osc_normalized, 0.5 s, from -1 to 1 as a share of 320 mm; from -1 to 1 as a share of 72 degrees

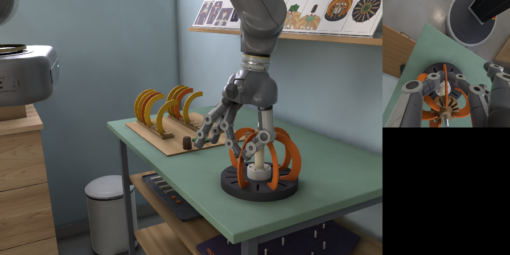R 537 -33 115, -15 1 -99, -62 78 10, 0, tips 0 -13 175, 30 94 176, 0 10 177, -30 94 177. Base. Camera 232 -800 414, 23 93 -29, 97 -25 -3

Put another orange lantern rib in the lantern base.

[0.004, 0.004, -0.003, -0.008, 0.009, 0.001, 1.00, 0.000, 0.000, 0.000, 0.000, 0.000, 0.000, 0.000, 0.005, 0.003, 0.000, 0.000, 0.000, 0.000, 0.000, 0.000]
